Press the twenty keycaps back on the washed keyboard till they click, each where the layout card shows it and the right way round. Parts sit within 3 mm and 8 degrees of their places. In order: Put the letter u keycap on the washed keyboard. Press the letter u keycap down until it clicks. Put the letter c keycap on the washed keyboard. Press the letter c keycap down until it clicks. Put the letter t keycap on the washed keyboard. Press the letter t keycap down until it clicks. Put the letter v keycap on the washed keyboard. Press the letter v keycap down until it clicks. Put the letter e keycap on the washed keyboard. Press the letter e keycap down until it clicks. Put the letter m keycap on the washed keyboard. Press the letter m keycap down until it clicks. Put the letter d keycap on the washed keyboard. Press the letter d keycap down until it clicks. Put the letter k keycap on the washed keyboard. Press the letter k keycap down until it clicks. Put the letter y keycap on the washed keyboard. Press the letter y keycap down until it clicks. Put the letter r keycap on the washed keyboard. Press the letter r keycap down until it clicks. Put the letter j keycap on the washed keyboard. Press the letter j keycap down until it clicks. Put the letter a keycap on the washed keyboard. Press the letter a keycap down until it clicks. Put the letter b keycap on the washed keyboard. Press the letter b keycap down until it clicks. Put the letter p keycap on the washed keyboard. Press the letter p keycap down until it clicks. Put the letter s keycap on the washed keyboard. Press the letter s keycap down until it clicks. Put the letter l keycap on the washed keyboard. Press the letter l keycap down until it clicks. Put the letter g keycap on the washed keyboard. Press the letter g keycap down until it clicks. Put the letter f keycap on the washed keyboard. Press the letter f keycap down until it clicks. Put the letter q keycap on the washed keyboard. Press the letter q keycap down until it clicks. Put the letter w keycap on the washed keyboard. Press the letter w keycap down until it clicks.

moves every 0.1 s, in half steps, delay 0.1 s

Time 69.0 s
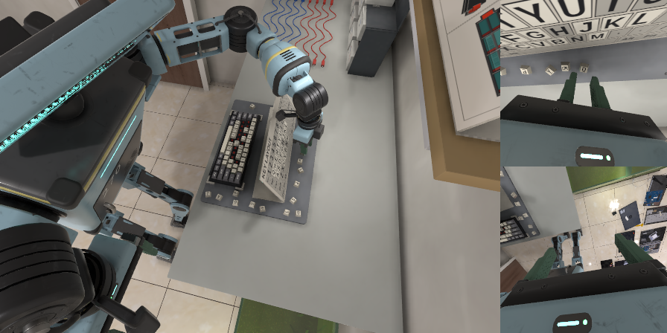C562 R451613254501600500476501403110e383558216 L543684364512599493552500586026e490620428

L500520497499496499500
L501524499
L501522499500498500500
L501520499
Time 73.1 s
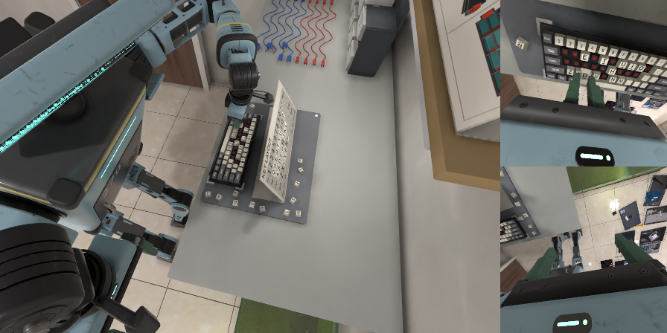C562 R451613254501600500476501403110e383558216 L485679386486599504476500403015e469615457

L501504499
L500502500
hold
hold
hold
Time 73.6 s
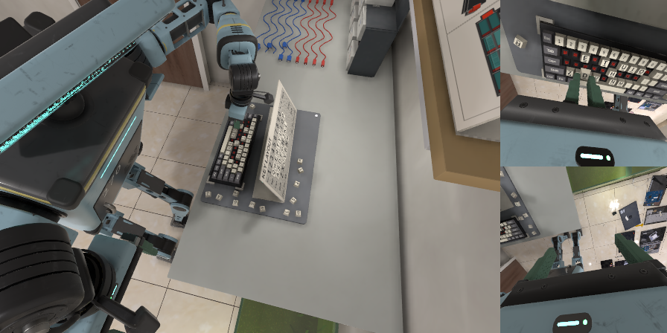C562 R451613254501600500476501403110e383558216 L485680386486599503477500403015e469615457

L500508500
L499514499
L499518499500498500500
L500518500
L501516501
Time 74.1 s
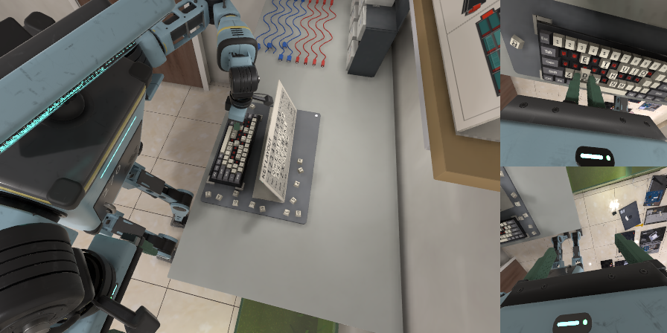C562 R451613254501600500476501403110e383558216 L484683386486599503478500402015e470616457

L500512500
L501508499
L501504499500500500510
L500502500500500500506
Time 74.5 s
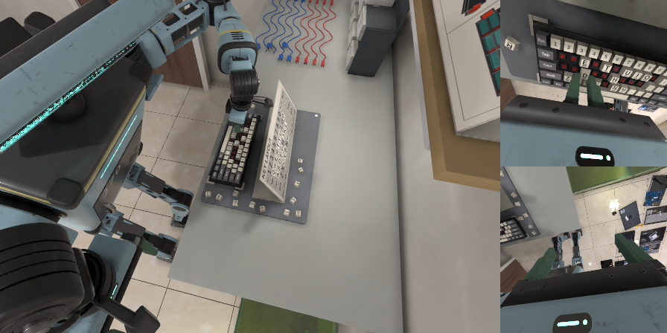C562 R451613254501600500476501403110e383558216 L485685386486599503478500402015e470617456

hold
hold
L500498500
L500492500
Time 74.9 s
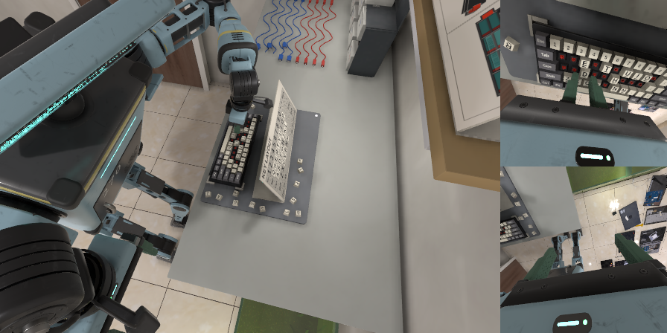C562 R451613254501600500476501403110e383558216 L485685386486599503478500402021e470617456

L500486500
L500488500
hold
hold
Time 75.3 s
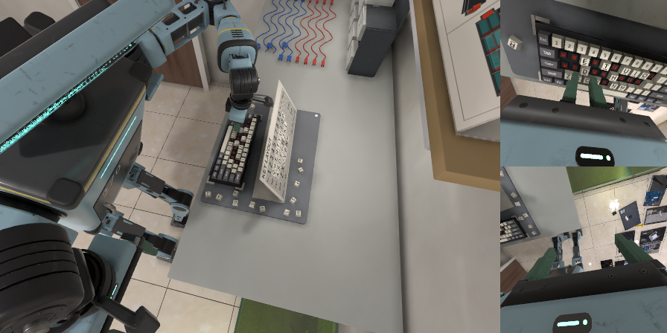C562 R451613254501600500476501403110e383558216 L485683386486599503478500402021e470617457

hold
L500500500500500500479
hold
hold
hold
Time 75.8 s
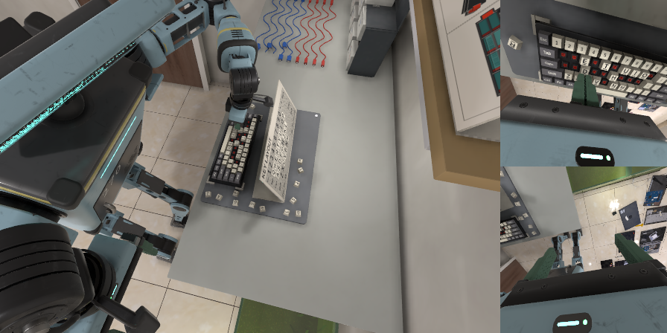C562 R451613254501600500476501403110e383558216 L485683386486599503478500402000e470617457

L500504500
L500510500
L500516500
L500516500
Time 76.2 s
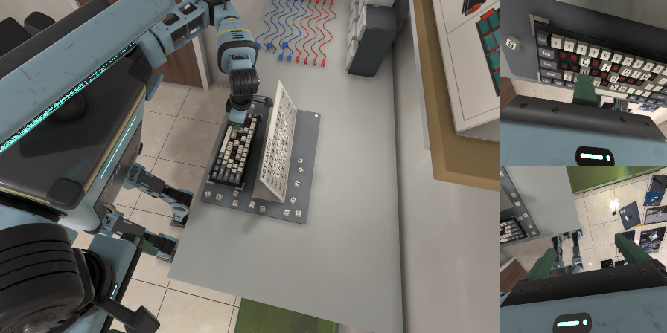C562 R451613254501600500476501403110e383558216 L485685386486599503478500402000e470617456

L500516500
L501520501
hold
hold
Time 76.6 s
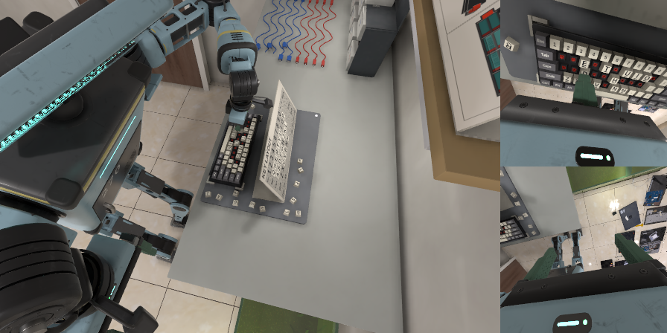C562 R451613254501600500476501403110e383558216 L485685386487599503478500402000e470617456

hold
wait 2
L500504500
L500488500
L501464499500492500500
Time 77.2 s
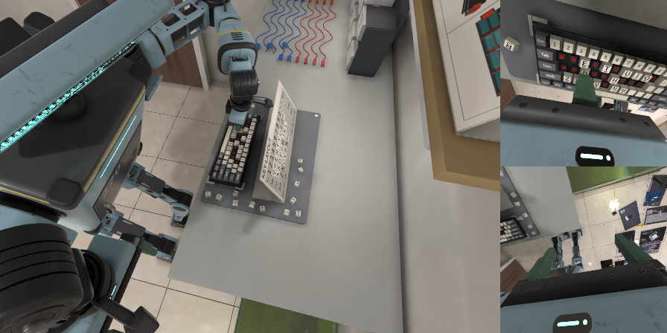C562 R451613254501600500476501403110e383558216 L485685386486599503478500402000e470617456

L504440496499484499526e493474505
L515414489499472499500e499464499
L529396483500460500500e508460491
L547396472500452503500e519460476
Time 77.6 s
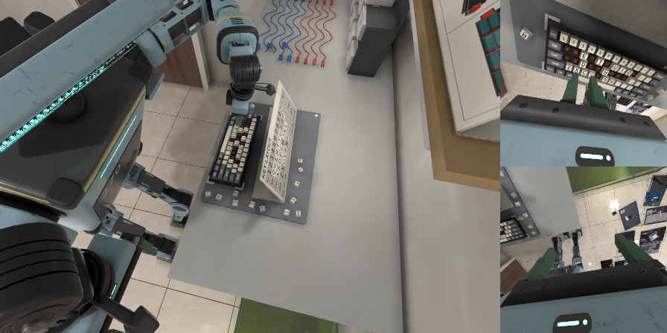C562 R451613254501600500476501403110e383558216 L488667384487599500498500400026e470611456

L561408463499450501500e527456465
L576428455500448500500
L590448449500444500500
L598476446500444500500
